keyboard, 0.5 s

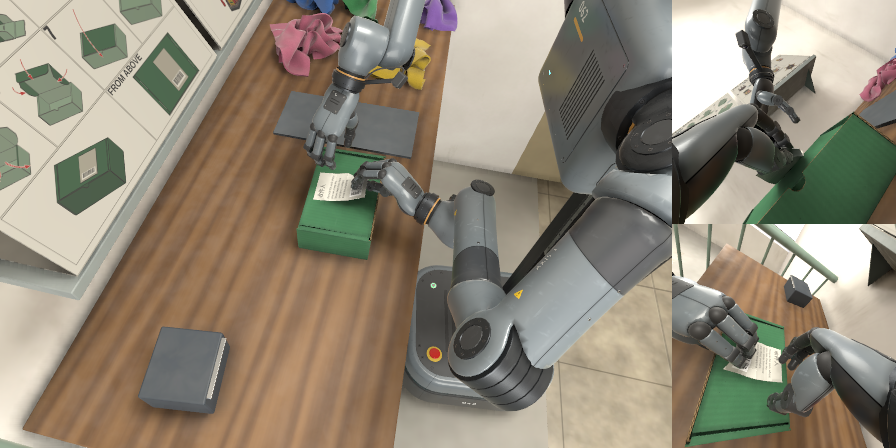R 17 666 637, 6 100 6, -61 8 -79, 49, tips 17 14 124, 27 79 124, 6 80 124, -16 80 121. L 72 704 590, -74 56 37, 39 81 -44, 0, tips 17 -43 123, 24 -55 124, 6 -54 123, -13 -52 121. Base. Camera 808, 2 83 56, 100 -2 0

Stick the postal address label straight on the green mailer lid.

R> d13 f38 s23 q2 L> d1
